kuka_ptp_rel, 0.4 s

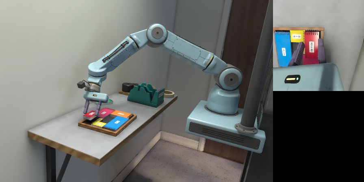R joints -20 61 21 73 -139 -48 -85, 571 438 855, -17 59 -79, 96 28 0, 40. Torso joints 516. Camera 1 1165 1229, 41 -87 -28, -89 -45 9

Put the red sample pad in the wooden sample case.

PTP_REL {A1 0.02, A2 1.14, A3 -0.06, A4 0.69, A5 0.14, A6 2.49, A7 -1.85}
GRIP(30.6)
